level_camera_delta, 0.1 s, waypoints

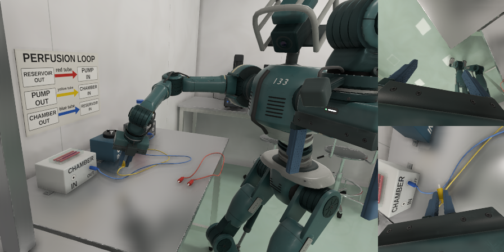R -212 372 788, -34 90 28, 92 26 30, 12. L 202 160 302, 0 100 0, -39 0 92, 110. Base. Camera 454, 1 27 96, 100 -5 0

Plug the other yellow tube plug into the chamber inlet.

R464503461498450504488 L500500500 B500500500
